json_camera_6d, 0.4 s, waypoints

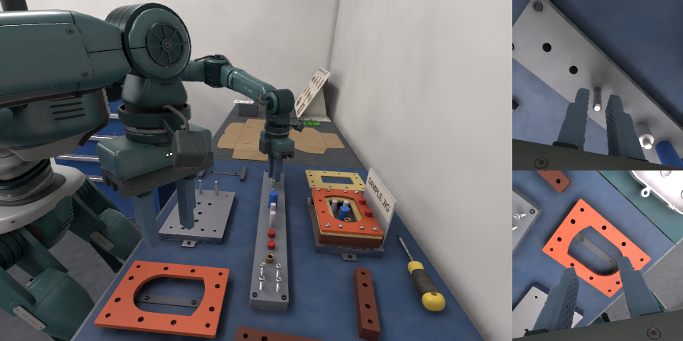R -109 71 337, -4 90 43, -66 30 -69, 40. L 51 14 768, -3 90 44, 43 41 -80, 19. Base. Camera 1202, 4 -90 -43
{"right": {"position": [-0.109, 0.071, 0.337], "rotation": [0.750, 0.313, -0.583, -0.660, 0.298, -0.689], "gripper": 0.040}, "left": {"position": [0.051, 0.014, 0.768], "rotation": [0.901, -0.165, 0.401, 0.432, 0.411, -0.803], "gripper": 0.019}, "base": [0.000, 0.000, 0.000]}

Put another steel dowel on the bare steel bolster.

{"right": {"position": [-0.109, 0.070, 0.337], "rotation": [0.750, 0.313, -0.583, -0.660, 0.299, -0.689], "gripper": 0.040}, "left": {"position": [0.051, 0.017, 0.769], "rotation": [0.901, -0.165, 0.400, 0.432, 0.411, -0.803], "gripper": 0.000}, "base": [0.000, 0.000, 0.000]}
